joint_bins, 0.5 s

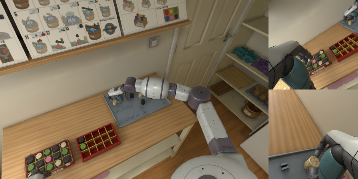R joints 125 29 -95 78 88 -47 5, 921 -6 33, 3 3 -100, 71 70 4, 15, tips 24 33 133, 26 82 136, 8 54 85. L joints 98 115 -27 132 108 -76 30, 426 450 331, 0 -1 -100, -100 -1 0, 119, tips 21 14 152, 30 -130 154, 6 -130 154. Torso joints 323. Base. Camera 199 222 1024, 58 -32 -75, -47 -88 1

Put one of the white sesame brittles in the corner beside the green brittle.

144 125 124 151 120 121 161 25 128 128 128 128 128 128 128 129 126 128 128 128 128 128 128 128 255 128 128 128 128 128 128 128 128 128 128 128 128 128
